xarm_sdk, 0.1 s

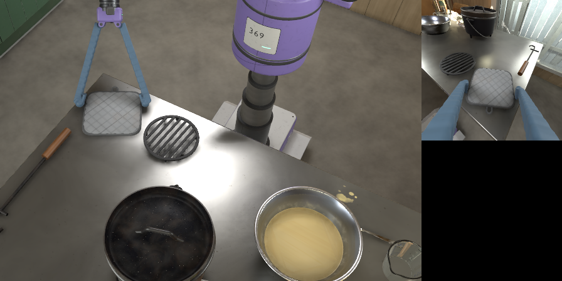R 549 -341 20, 58 34 -74, 50 -86 0, 190. Camera 1403 371 1343, -54 -22 -81, -45 89 6
arm.set_servo_cartesian([549.4, -341.1, 20.4, -180.0, -41.9, 30.2])
arm.set_gripper_position(850)

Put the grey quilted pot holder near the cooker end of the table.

arm.set_servo_cartesian([541.7, -343.6, 33.3, -179.9, -41.9, 30.4])
